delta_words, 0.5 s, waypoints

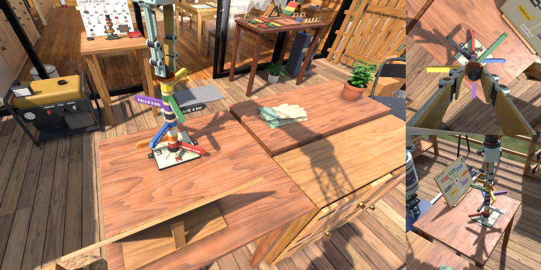R -107 245 577, 0 100 0, -49 0 -87, 39. Base. Camera 617, 2 68 74, 100 -3 0

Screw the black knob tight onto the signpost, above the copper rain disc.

R up 1 near 1 ccw 46 B500500500
